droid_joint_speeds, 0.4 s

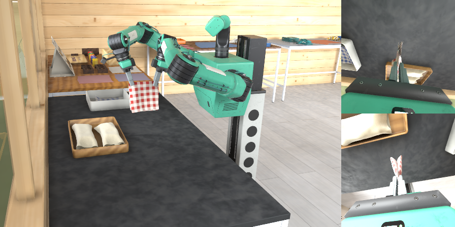R joints 121 6 -106 73 -42 96 63, 545 51 230, -30 0 -95, 1 -100 0, 3. L joints 112 27 -78 124 101 -99 98, 427 51 221, 29 0 -96, 0 100 0, 5. Torso joints 493. Base. Camera 843 1667 649, -28 -90 -33, -96 29 2

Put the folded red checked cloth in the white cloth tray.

[0.00, -0.01, 0.00, -0.01, 0.00, 0.00, 0.00, 0.98, 0.00, 0.01, 0.00, 0.00, 0.00, 0.00, 0.00, 0.98, 0.000, 0.005, -0.278, -0.029]
